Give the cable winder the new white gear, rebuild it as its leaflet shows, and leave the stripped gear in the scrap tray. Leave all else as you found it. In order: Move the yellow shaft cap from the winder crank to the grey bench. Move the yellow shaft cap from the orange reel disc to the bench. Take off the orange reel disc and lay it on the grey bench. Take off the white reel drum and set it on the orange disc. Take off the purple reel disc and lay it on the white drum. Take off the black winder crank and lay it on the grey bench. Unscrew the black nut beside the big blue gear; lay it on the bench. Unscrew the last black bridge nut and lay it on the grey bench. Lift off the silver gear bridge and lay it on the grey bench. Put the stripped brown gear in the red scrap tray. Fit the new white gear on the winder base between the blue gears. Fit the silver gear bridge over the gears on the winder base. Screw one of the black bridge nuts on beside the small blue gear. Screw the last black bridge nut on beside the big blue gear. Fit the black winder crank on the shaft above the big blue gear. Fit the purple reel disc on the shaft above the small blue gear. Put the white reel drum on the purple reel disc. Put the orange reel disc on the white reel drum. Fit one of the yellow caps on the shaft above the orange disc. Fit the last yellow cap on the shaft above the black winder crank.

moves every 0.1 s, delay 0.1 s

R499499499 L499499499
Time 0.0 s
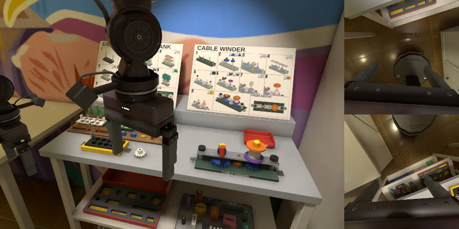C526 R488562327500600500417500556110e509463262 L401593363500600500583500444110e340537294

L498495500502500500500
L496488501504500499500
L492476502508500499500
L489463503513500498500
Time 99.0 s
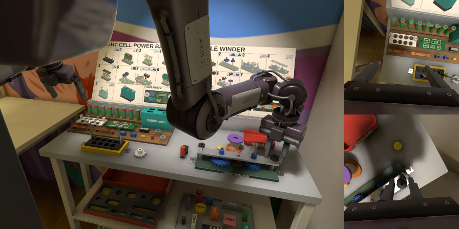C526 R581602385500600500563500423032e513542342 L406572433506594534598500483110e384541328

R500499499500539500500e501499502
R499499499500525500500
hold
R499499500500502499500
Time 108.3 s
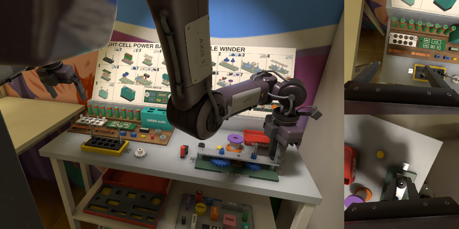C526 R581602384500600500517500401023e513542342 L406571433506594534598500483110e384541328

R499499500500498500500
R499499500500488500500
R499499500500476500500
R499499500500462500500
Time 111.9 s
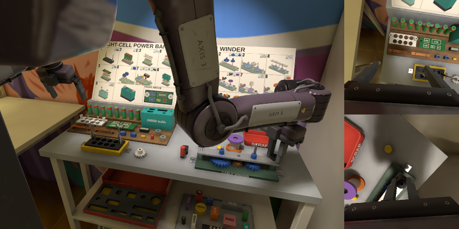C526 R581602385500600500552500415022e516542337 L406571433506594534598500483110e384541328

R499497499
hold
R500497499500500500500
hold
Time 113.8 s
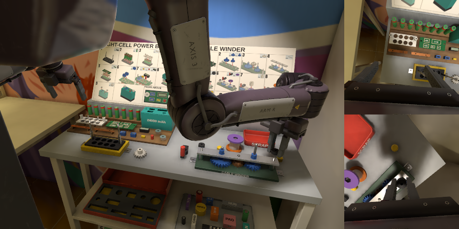C526 R581597386500600500557500418022e513542343 L406571433506594534598500483110e384541328

R501502534500544499500
R501512534501544500500
R500523530501539500500
R500527519500527499500
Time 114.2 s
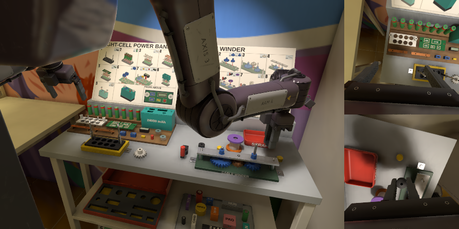C526 R583600400499600500499500400022e518541343 L406571433506594534598500483110e384541328

R500527510500515499500
R500522504501506499500
R499515500
R498509499501500500500
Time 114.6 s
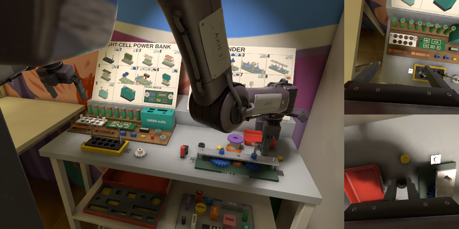C526 R583612407500600499471499404022e524539343 L406571433506594534598500483110e384541328

hold
R499500500
hold
R499499499
hold
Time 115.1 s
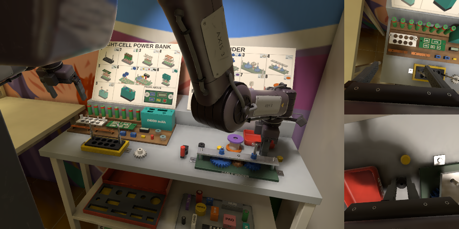C526 R583614407500600500471500404022e525539343 L406571433506594534598500483110e384541328

R499499499500500500524
hold
hold
hold
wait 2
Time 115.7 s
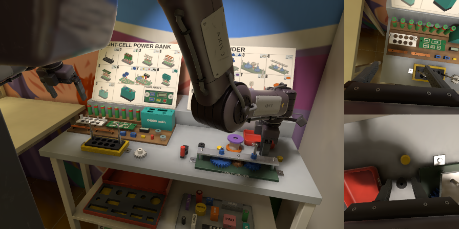C526 R583614407500600500471500404046e525539343 L406571433506594534598500483110e384541328

hold
R500496499
R500492499
R499482499
R498472499
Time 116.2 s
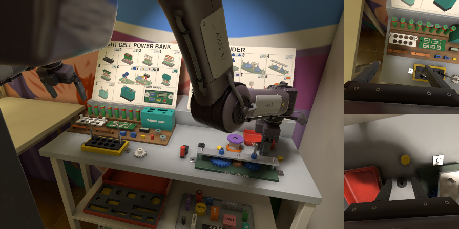C526 R583612407500600500471500404046e524539343 L406571433506594534598500483110e384541328

R496462498
R492456496
R480458488500499500500
R466464480500497500500e458508495
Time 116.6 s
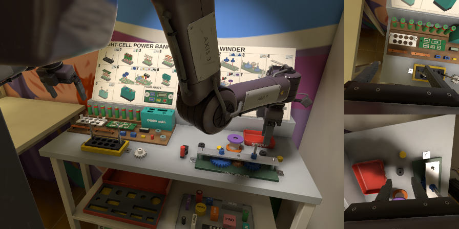C526 R581595405500600501472501404046e518540345 L406571433506594534598500483110e384541328

R455478473499497500500
R451493471499497500500
R456509474500497501500
R466521480500497501500
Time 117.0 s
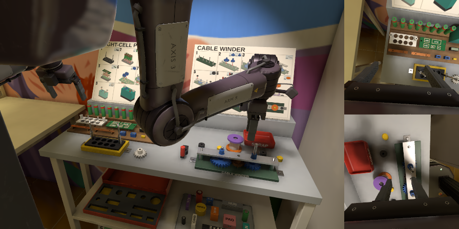C526 R562588395501600501476501403046e498544339 L405572433506594534598500483110e384541328

R480528488
R491530494
R497526498
R500518499
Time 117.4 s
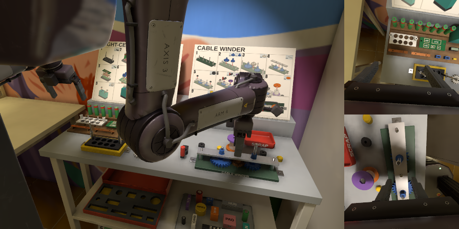C526 R554600391500600500478500403046e493544328 L405572433506594534598500483110e384541328

R499510499
R499504499
hold
hold
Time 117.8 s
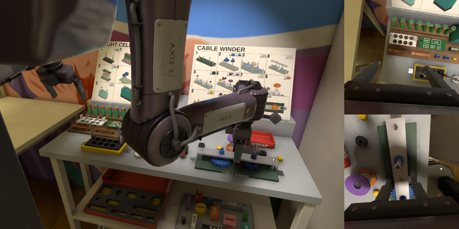C526 R554604391500600500478500403046e495544326 L406571433506594534598500483110e384541328

hold
R499499500500500500460
R499499500500500500460
R500499499500500500460
R500499499500500500460
R499499499500500500490
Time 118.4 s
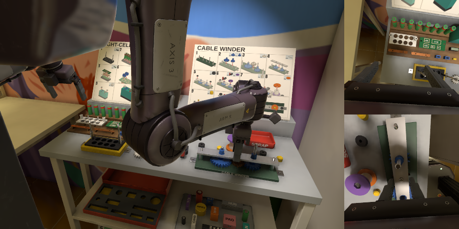C526 R554604391500600500478500403034e495544326 L406572433506594534598500483110e384541328

R499499499500500500490
R500499499500500500490
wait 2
R499498499e497500496
R499496499
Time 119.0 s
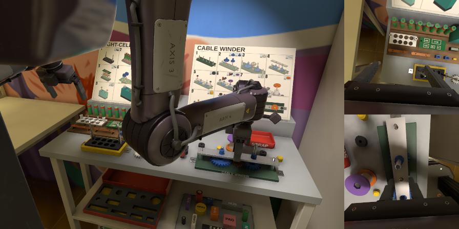C526 R554604391500600500478500403033e495544326 L405571433506594534598500483110e384541328

R499489499
R500478499
R500469499
R499464500
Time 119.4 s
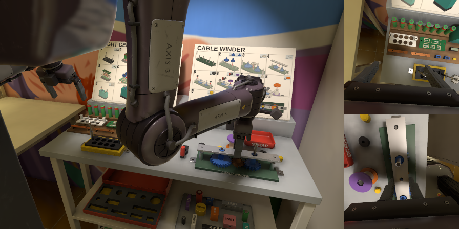C526 R554599391500600500478500403033e493544326 L406571433506594534598500483110e384541328

R499469500
R498482502500499500500
R494493510500496500500
R486498526500492500500
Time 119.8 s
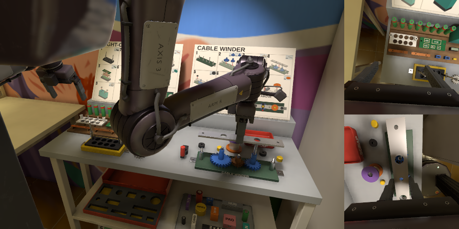C526 R553587391500600500478500402033e489543332 L405572433506594534598500483110e384541328

R480499539500488500500
R475499548500484500500
R472503553500483500500
R472514552501483500500
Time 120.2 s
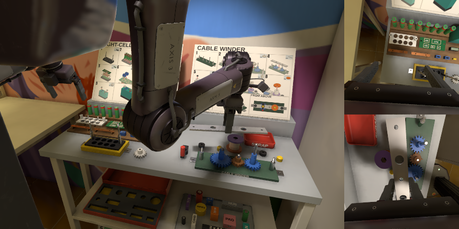C526 R546587408500600499496499400033e495544337 L406571433506594534598500483110e384541328

R476525545501485500500
R482535534501489500500
R489540521501493501500
R495538508
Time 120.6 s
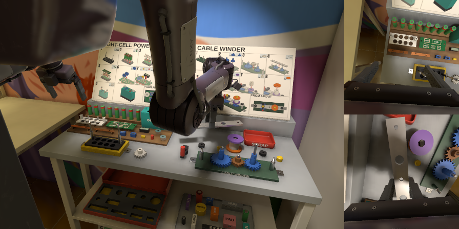C526 R536598428501600499518499402033e506542346 L405572433506594534598500483110e384541328

R498530501
R499522499
R499514499
R499507499
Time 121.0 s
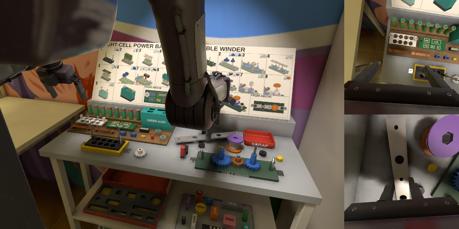C526 R535612431500600499521500402033e512541347 L406571433506594534598500483110e384541328

R500502499
R500500499
hold
hold
R499500499500500500513
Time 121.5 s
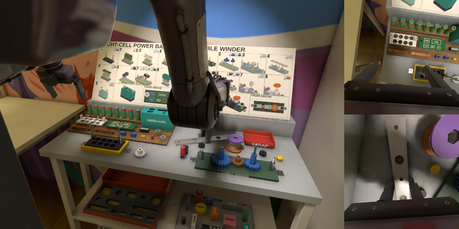C526 R535614431500600500521500402033e513541347 L405571433506594534598500483110e384541328

hold
hold
hold
hold
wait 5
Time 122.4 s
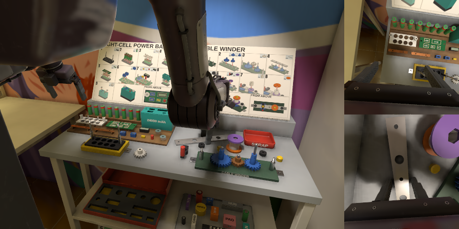C526 R535615431500600500521500402046e513541347 L405572433506594534598500483110e384541328

R500498499
R500495499
R500490499
R500480499
R501472496500501500500
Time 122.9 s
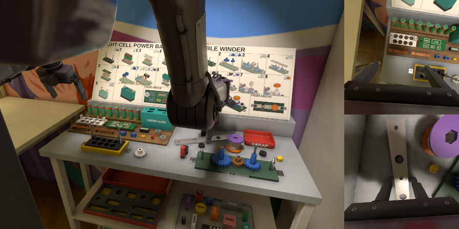C526 R535613431500600500521500402046e512541347 L406572433506594534598500483110e384541328

R506469487500504500500
R513474475500507500500
R520486462500512500500
R526496452500515500500
